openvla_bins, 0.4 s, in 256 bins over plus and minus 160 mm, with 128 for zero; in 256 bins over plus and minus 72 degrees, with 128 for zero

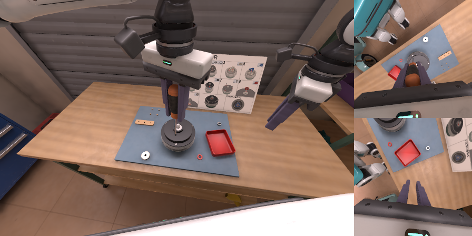R 311 15 385, -1 66 75, 61 -59 52, 22. L -5 -12 333, 0 66 76, -84 -41 35, 29. Base. Head -8 49. Camera 510, 0 -66 -75

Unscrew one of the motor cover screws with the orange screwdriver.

128 128 128 128 128 128 44 128 132 132 128 128 128 0 128 128 128 128 128
